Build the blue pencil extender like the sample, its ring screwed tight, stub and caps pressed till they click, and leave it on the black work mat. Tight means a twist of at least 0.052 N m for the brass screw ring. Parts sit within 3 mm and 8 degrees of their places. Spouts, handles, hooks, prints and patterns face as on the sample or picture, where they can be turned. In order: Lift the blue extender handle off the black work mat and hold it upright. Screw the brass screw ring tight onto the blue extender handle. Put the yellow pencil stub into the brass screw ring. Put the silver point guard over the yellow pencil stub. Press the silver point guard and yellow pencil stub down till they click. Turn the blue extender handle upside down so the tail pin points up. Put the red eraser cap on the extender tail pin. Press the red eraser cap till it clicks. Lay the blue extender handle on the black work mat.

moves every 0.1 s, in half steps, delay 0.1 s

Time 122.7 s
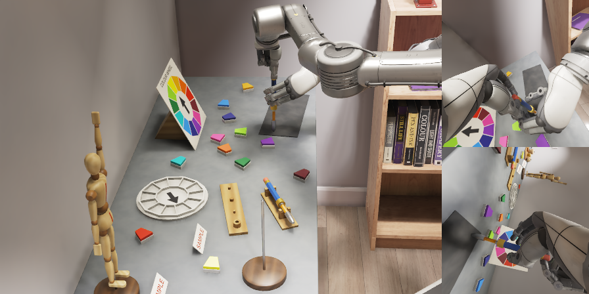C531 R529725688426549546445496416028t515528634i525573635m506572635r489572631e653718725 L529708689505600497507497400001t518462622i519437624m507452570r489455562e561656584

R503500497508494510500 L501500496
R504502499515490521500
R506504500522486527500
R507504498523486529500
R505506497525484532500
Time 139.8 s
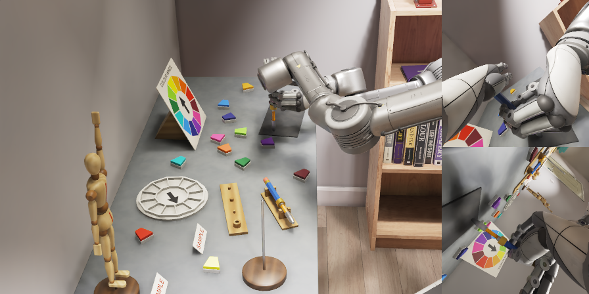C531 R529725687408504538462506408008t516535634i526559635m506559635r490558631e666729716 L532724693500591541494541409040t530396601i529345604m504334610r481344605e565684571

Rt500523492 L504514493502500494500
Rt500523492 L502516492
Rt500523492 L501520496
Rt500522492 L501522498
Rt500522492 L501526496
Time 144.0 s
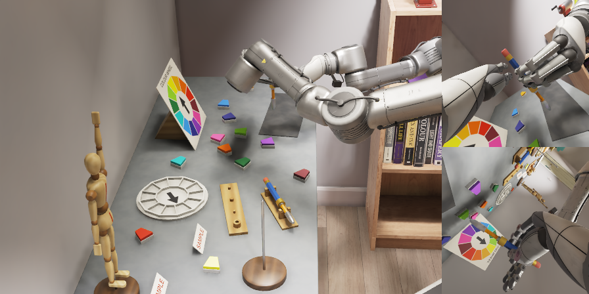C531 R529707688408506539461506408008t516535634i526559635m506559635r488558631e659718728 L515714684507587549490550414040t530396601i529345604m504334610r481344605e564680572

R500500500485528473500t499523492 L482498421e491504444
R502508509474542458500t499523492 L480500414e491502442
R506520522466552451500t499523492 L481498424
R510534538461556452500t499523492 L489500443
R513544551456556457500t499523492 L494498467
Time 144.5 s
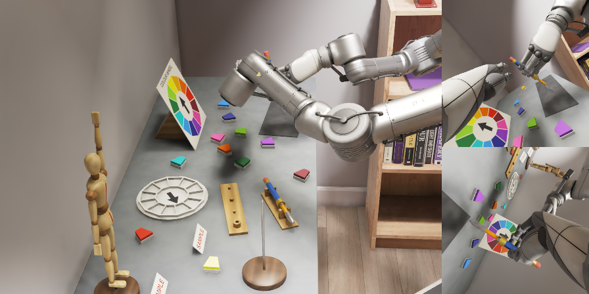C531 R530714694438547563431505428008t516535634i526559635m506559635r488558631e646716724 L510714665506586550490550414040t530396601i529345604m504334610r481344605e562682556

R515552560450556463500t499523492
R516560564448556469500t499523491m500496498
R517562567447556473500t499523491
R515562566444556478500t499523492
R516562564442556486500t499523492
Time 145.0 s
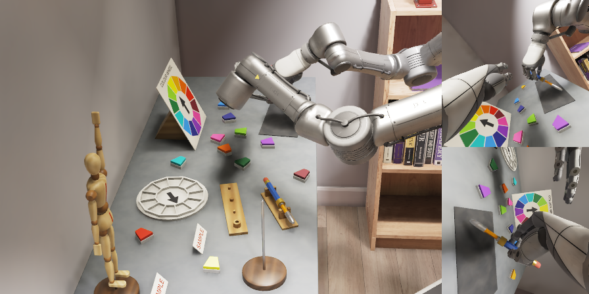C531 R536731711487587548405502469008t516535634i526559635m507559635r488558631e642720716 L510714664507587550490550414040t530396601i529345604m504334610r481344605e562682555

R515558558442558492500t499523492
R513550549442558499500t499523492
R511538534449550503500t499523492m500497499
R507524521459540505500t499523492
R504522509476526506500t499523492i496485494
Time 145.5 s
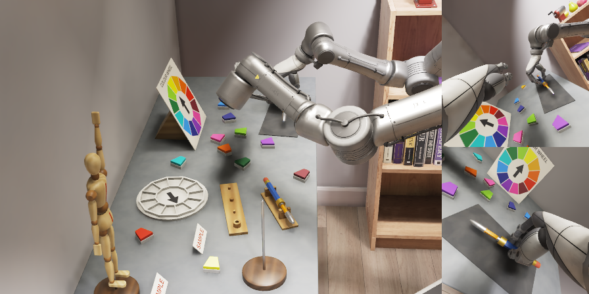C531 R539744720501600501401501516008t516535634i526559635m507559635r488558631e644726708 L510714664507587550490550414040t530396601i529345604m504334610r481344605e562682555

R504526501t499523492
R502526499500502500500t499523492
R501520498t499523491
R501514498t499523491i498485493
R502508499t499523491
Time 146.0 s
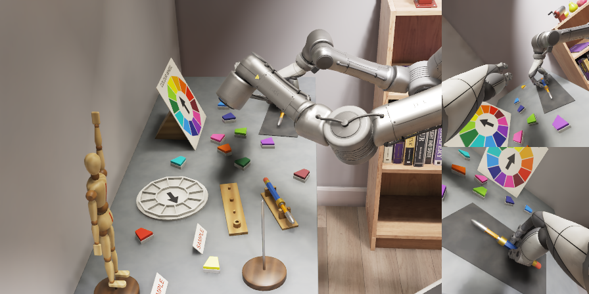C531 R539751720500600497402500520008t516535634i524559635m507559635r488558631e646728705 L510714664507587550490550414040t530396601i529345604m504334610r481344605e562682555

Rt499523492
Rt499523492
Rt499523492
R502502499t499523492
Rt498523492
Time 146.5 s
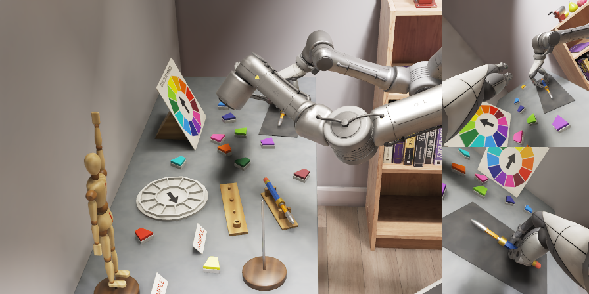C531 R539751720500600498402500520008t516535634i525559635m507559635r488558631e646728705 L510714664507587550490550414040t530396601i529345604m504334610r481344605e562682555

Rt498523491r501497499
Rt498523491
Rt498523491 L502498501
Rt498523492
Rt498523492
Rt498523492
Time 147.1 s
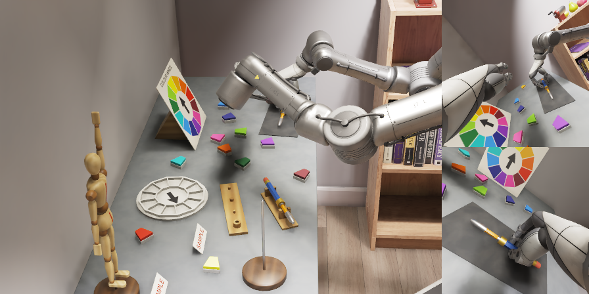C531 R539751720500600498402500520008t516535634i525559635m507559635r489558631e646728705 L510714664507587550490550414040t530396601i529345604m504334610r481344605e562682556

Rt498523492
Rt499516495i498491496m500498499r500498499
Rt500504499i500498499m500499500r500499500
Rt500499500i500501500m500501500r500501500
hold
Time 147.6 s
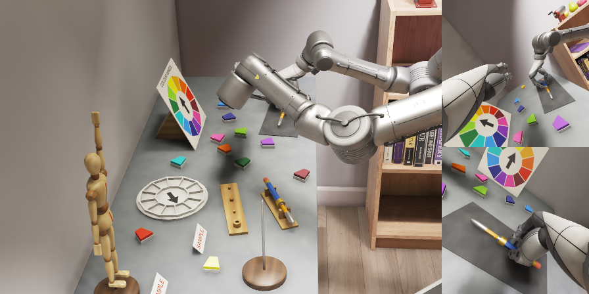C531 R539751720500600498402500520010t516533634i525560635m507559635r489558631e646728705 L510714664507587550490550414040t530396601i529345604m504334610r481344605e562682556

Ri500501500m500502500r500502500
R502502499t500499500i500501500
Rt499496500i500504500m500505501r500504500
Rt499492500i500512500m500512500r500510500
Rt498490500i500515500m500516500r500511500
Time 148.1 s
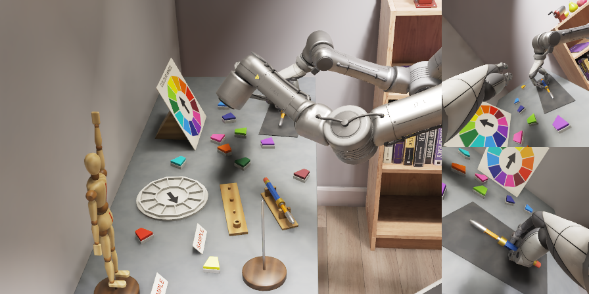C531 R539751720500600498402500520017t515531633i525565635m507564634r489564631e646728705 L510714664507587550490550414040t530396601i529345604m504334610r481344605e562682556

Rt498491500i500514500m500515500r499509500
Rt499493501i500509500m499510501
Rt500501501i500502501m500501501
Rt500507500i500498500m500500501
Rt501516497i500492499m500496500
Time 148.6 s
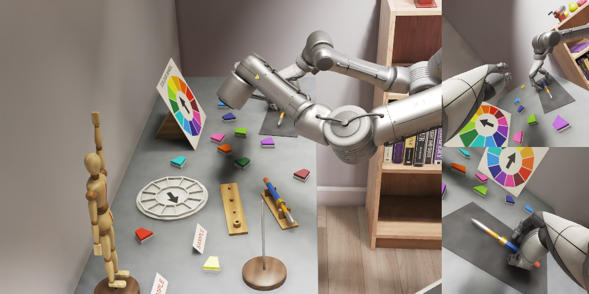C531 R539751720500600498402500520035t514525634i525577635m506577635r488573631e646728705 L510714664507587550490550414040t530396601i529345604m504334610r481344605e562682556

Rt502525493i499488497m500493498 L502498499
Rt502521493i499489497m500492498
Rt500512496i499493498r500497500
Rt499503500i500494499m500498501r500496500
R502494499t498495502i500500501m500501501
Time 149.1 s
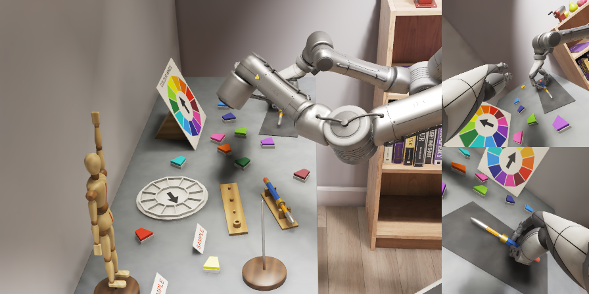C531 R539751720500600498402500520011t518543631i524569634m506571634r488571631e646728705 L510714664507587550490550414040t530396601i529345604m504334610r481344605e562682555

R502482499t498494502i500501501m500502501
R501462498t498496502i500501501m500500501r500497500
R501434498t498491502i501502501m500500501r500503500
R501412498t498491502i501503501m500501501r500505500
R502402499
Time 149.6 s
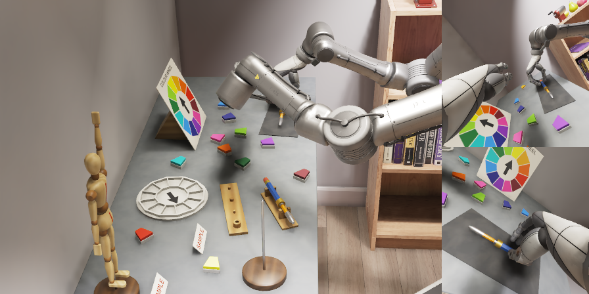C531 R539739720500600498402500520024t515532634i525571635m506572635r488572631e642725708 L510714664507587550490550414040t530396601i529345604m504334610r481344605e562682555

R502410499m500501500r500502500
R501434498t500499500
R501458498
hold
hold
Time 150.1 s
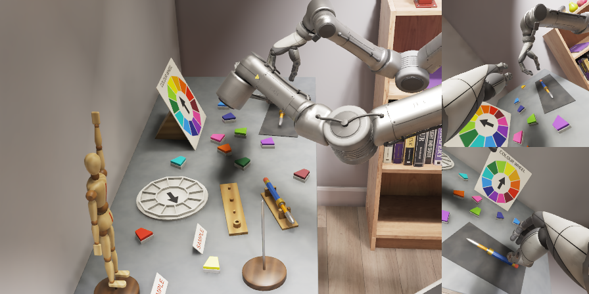C531 R539724720500600498402500520028t515529635i525572636m506573635r488573631e637721711 L510714664507587550490550414040t530396601i529345604m504334610r481344605e562682555

R502498499
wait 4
R502498501
hold
hold
hold
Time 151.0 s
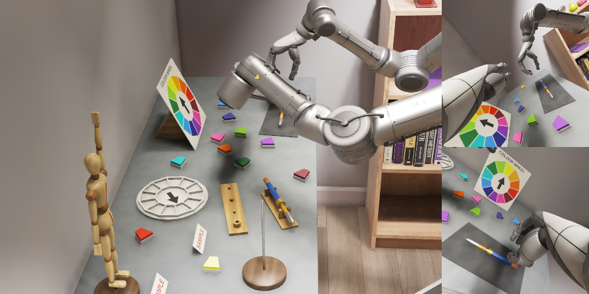C531 R539724721500600498402500520028t515529635i525572636m506573635r488573631e637721711 L510714664507587550490550414040t530396601i529345604m504334610r481344605e562682555

hold
hold
hold
hold
hold
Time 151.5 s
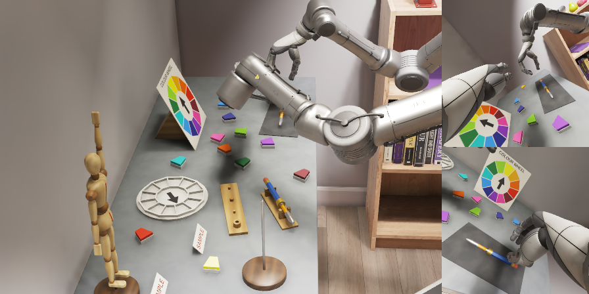C531 R539724721500600498402500520028t515529635i525572636m506573635r488573631e637721711 L510714664507587550490550414040t530396601i529345604m504334610r481344605e562682555

hold
hold
hold
hold
hold
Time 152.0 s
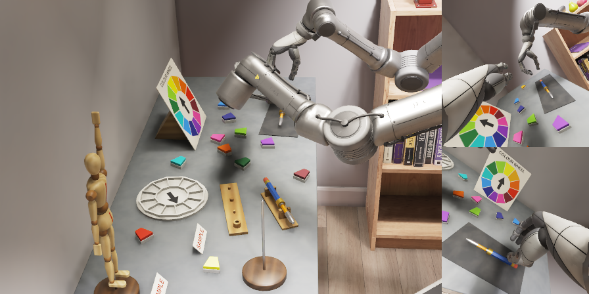C531 R539724721500600498402500520028t515529635i525572636m506573635r488573631e637721711 L510714664507587550490550414040t530396601i529345604m504334610r481344605e562682555

done
